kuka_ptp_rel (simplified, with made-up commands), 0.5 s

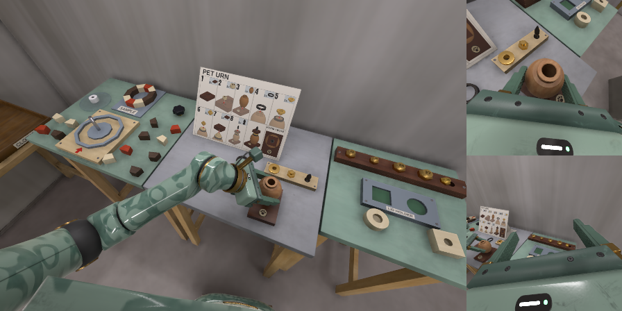R joints -10 10 95 140 -106 104 -77, 232 -465 348, 99 14 -7, 15 -96 23, 110. L joints 31 20 -52 106 -151 65 -37, 425 -54 64, 24 -73 -64, -95 -31 0, 67. Torso joints 335. Base. Head 8 52. Camera 141 11 571, 60 9 -79, 14 -99 0

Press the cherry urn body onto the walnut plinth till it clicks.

R: PTP_REL {A1 0.03, A2 0.04, A3 -0.13, A4 0.01, A5 -0.11, A6 -0.06, A7 0.06}
L: PTP_REL {A1 -0.93, A2 -0.25, A3 -0.15, A4 -2.13, A5 0.96, A6 -2.23, A7 -1.29}
L: GRIP(56.4)
